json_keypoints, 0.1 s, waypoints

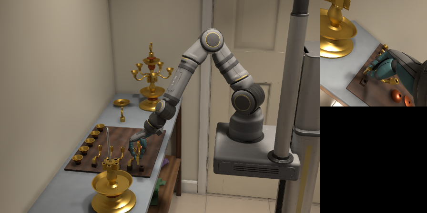R 471 152 87, -1 19 -98, 100 4 0, 6, tips 11 29 105, 18 48 106, 4 48 106. Base. Camera 146 1336 857, 17 -89 -42, -98 -18 -2
{"arm": {"points": [471.7, 129.4, 205.0, 458.2, 151.3, 87.0, 483.8, 152.4, 87.1], "thumb": [11.5, 29.5, 104.5], "index": [18.5, 47.7, 106.0], "middle": [4.1, 47.7, 105.6]}, "base": [0.0, 0.0, 0.000]}

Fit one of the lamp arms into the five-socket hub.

{"arm": {"points": [508.9, 210.7, 283.0, 494.9, 225.8, 164.3, 514.0, 231.6, 164.5], "thumb": [15.5, 49.5, 96.5], "index": [16.7, 33.7, 100.3], "middle": [4.1, 40.7, 101.6]}, "base": [0.1, -0.1, 0.000]}
